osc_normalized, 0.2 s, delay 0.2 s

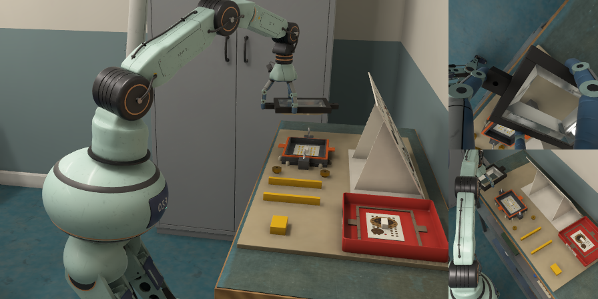R 336 572 127, 0 1 -100, 99 17 0, 137, tips 0 -66 150, 73 33 145, -76 35 143. Base. Camera 509 -1284 617, -19 92 -33, 98 20 1

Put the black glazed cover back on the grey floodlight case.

[0.104, -0.262, 0.000, -0.005, -0.001, 0.391, -0.72, 0.000, 0.000, 0.000, 0.000, 0.000, 0.000, 0.000, 0.000, 0.000, 0.000, 0.000, 0.000]
